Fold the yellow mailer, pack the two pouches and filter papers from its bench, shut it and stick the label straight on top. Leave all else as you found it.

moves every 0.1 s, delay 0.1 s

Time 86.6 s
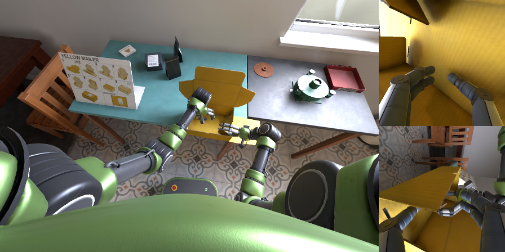C565 R549690336412532535465406498071t500455645i512544647m488544647e553654242 L527703360551586506415552493024t500520645i512479646m488479647e467643286

R544499506495508501500t500499500 Lt500526504
R528500502
R513500501 Lt500527504
hold
hold
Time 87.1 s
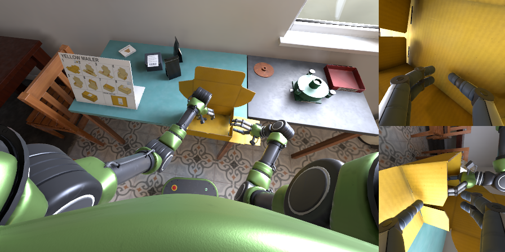C565 R563690339414532540467406505072t500455645i512544647m488544647e556654247 L527703360551586506415552493025t500521645i512479646m488479647e466643286

Lt500527503
hold
Lt500528503
R499500501
R499501502
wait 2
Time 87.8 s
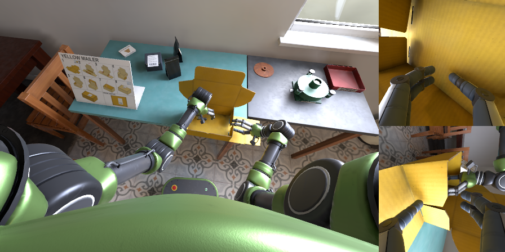C565 R563690339414533540467406505072t500455645i512544647m488544647e556654247 L527702360551586506415552493026t500522645i512479646m488479647e466643286

hold
R504494484499505503500
R510490467497510507500
R518495449497513509500 Lt500528503
R525505442499513509500
R529514438501512509500
